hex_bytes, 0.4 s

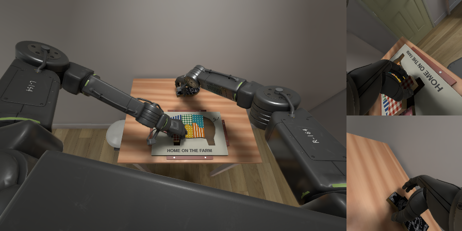R 43 584 495, 0 100 -1, -44 1 90, 62, tips 12 2 104, 20 77 105, 6 76 105, -8 34 56, -18 33 50. L 14 571 222, -2 100 5, -100 -2 -1, 25, tips 13 -20 104, 20 -57 105, 5 -58 105, -8 -35 47, -18 -35 43. Base. Head 12 60. Camera 631, 0 87 50, 100 0 0

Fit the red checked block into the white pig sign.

80280D8058008008003A98008008008008008008008008008008008008008008008117F580081080480AE0A800800800800800800800800800800800800800800800800800800800800
